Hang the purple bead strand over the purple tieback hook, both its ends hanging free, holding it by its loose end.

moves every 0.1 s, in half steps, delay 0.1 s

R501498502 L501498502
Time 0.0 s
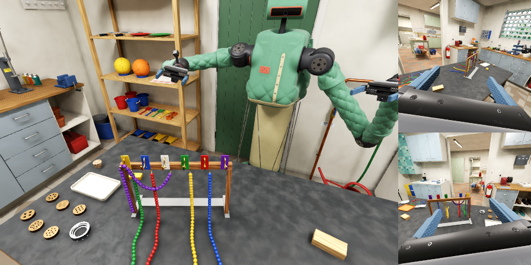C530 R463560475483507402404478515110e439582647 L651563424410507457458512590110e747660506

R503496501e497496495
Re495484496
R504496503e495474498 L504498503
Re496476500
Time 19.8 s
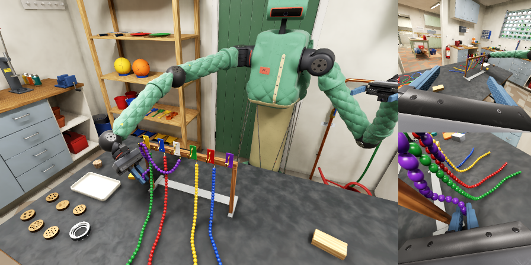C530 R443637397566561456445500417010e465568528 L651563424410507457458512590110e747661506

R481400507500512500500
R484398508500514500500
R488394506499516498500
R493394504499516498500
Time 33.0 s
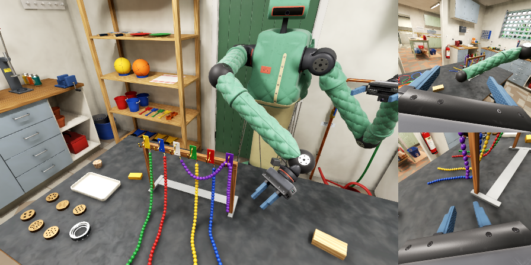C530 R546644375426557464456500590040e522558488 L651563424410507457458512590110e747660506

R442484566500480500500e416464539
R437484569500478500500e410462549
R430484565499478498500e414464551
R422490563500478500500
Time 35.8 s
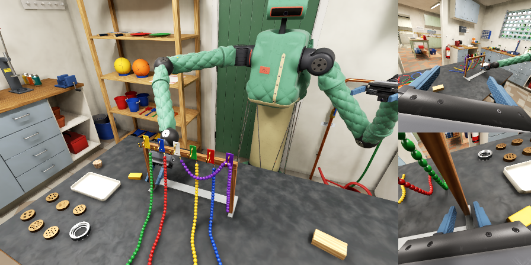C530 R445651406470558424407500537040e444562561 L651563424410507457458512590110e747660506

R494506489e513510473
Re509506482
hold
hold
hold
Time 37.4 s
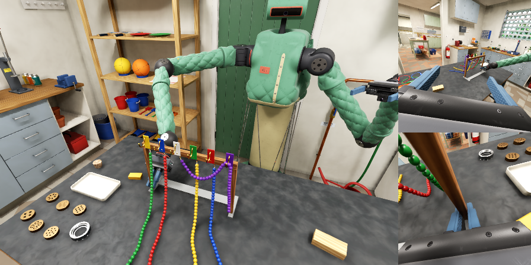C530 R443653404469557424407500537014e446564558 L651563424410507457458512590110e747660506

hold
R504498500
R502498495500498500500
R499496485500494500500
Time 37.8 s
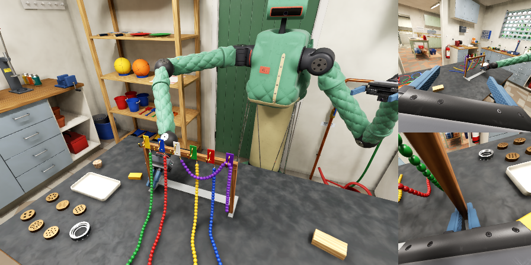C530 R443653404469557424407500537014e446564558 L651563424410507457458512590110e747660506

R493496470500490500500
R489498456500486500500e523508457
R484498447500482500500e529504447
R480498440500480500500e539494428
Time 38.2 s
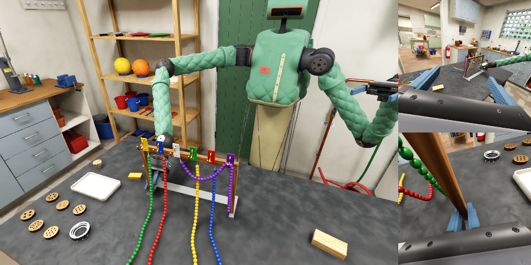C530 R442653398475558422405500530014e448564554 L651563424410507457458512590110e747660506

R476498436500478500500e556468404
R477498438498480501500e574448385 Le499498494
R475496443498482501500e590448377 Le499502494
R472492447500482500500 L500496504
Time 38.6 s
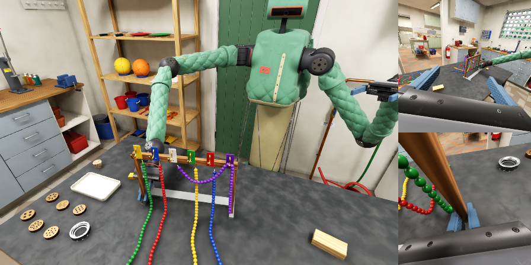C530 R439654384487557419401500516014e457558538 L651563424410507457458512590110e747660506

R474490455500484500500e578502408
R479490468500488500500e551530442
R485490485500492500500e535530464 L497494508
R489490497
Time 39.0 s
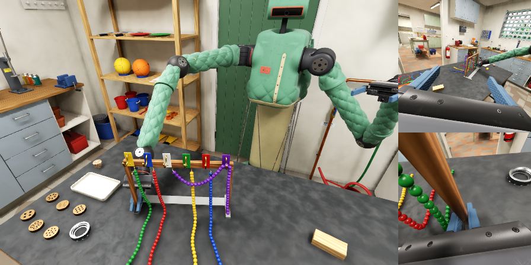C530 R435654373497558418400500504014e470555522 L651563424410507457458512590110e747660506

R494490501
hold
L501498502
hold
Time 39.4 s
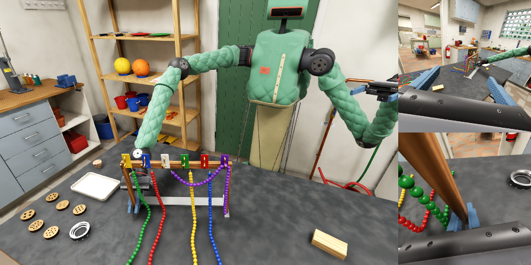C530 R434654372498558418400500503014e472556520 L651563424410507457458512590110e747660506

hold
hold
R497492506499498498500 L500496504
hold
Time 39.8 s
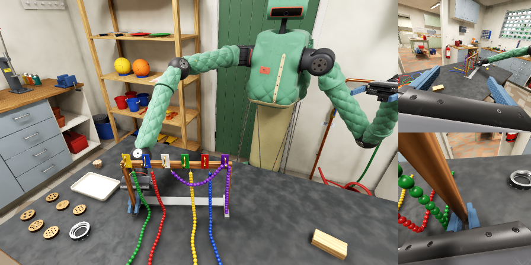C530 R434654372497557418400500503014e471555521 L651563424410507457458512590110e747660506

hold
R497492508
hold
hold
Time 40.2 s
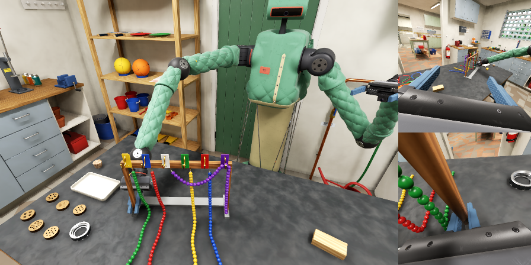C530 R434654372498557418400500503014e471556521 L651563424410507457458512590110e747660506

R502494504500500500500
hold
hold
hold
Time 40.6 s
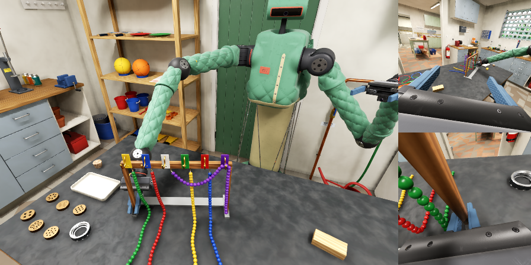C530 R434654371498558418400500503014e472556520 L651563424410507457458512590110e747660506

R502492508
R503494505
hold
hold
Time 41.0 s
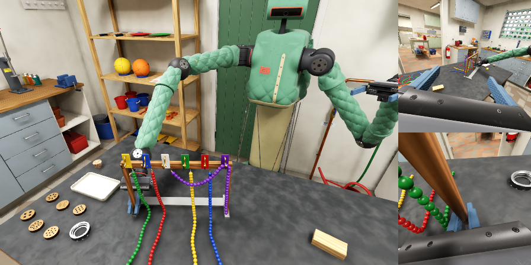C530 R434654371498557418400500503014e472556520 L651563424410507457458512590110e747660506

R503494505
R503494505500500500522
hold
hold
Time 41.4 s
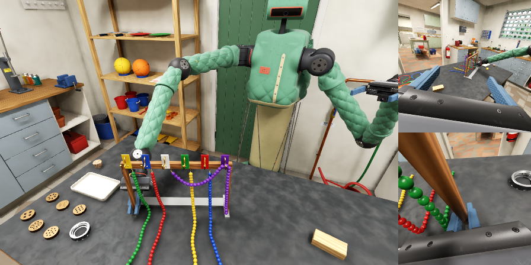C530 R434654371498558418400500502014e472556520 L651563424410507457458512590110e747660506

hold
R497502508
R496494522
R493482544
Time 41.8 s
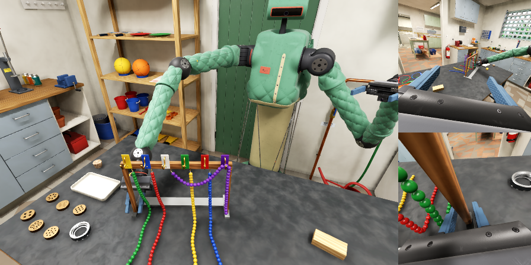C530 R435653372498558418400500502036e472555520 L651563424410507457458512590110e747660506

R493470565
R498462575499498498500
R501452585
R503446589
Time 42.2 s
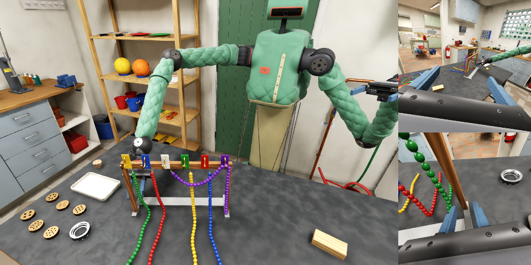C530 R434646385498557418400500502036e461547533 L651563424410507457458512590110e747660506

R503442584
R503444575
R503452566
R501464554
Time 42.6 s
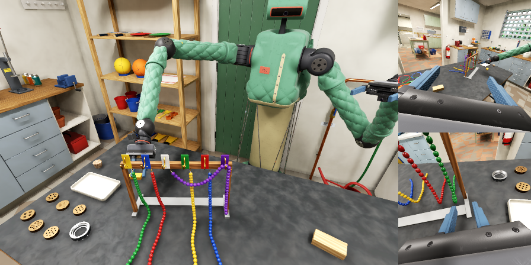C530 R435634402498557418400500502036e451535552 L651563424410507457458512590110e747660506

R500478531
R499492512
L501498502
hold
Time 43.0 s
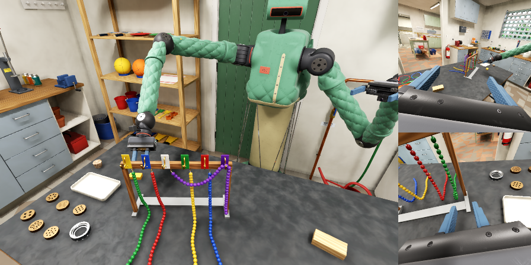C530 R434631407498557418400500502036e448530559 L651563424410507457458512590110e747660506

R502496504
hold
R500496504
L498496505
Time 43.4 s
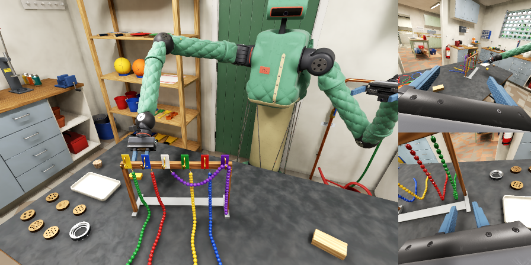C530 R435631407499557418400500502036e448530559 L651563424410507457458512590110e747660506

hold
L499496503
hold
hold
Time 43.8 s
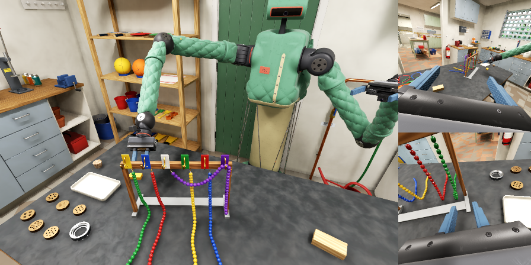C530 R435631407499557418400500502036e448530559 L651563424410507457458512590110e747660506

hold
hold
hold
hold
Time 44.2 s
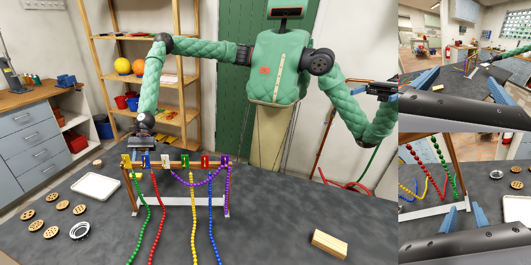C530 R435631407499557418400500502036e448530559 L651563424410507457458512590110e747660506

hold
hold
hold
hold
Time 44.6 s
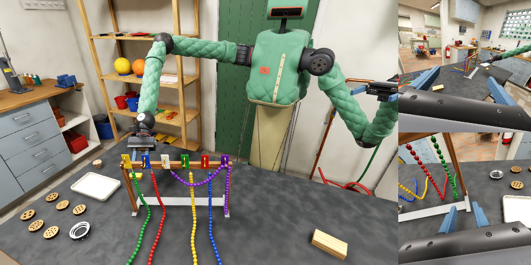C530 R435631407499557418400500502036e448530559 L651563424410507457458512590110e747660506

done
